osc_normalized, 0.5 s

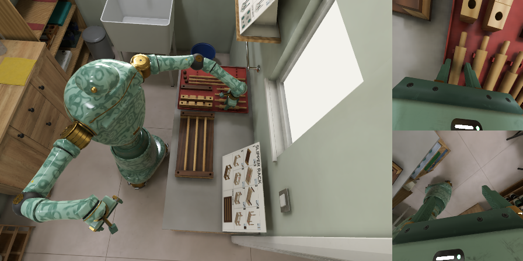R 403 -423 310, 0 0 -100, 0 -100 0, 110. L 525 475 30, -20 -11 -97, -46 89 0, 33. Base. Camera 718 -326 1297, -19 38 -90, 86 51 3

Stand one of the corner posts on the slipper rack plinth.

[0.000, 0.000, 0.000, 0.000, 0.000, 0.000, -1.00, 0.000, -0.002, -0.026, 0.000, 0.000, 0.000, 1.00, 0.000, 0.000, 0.000]
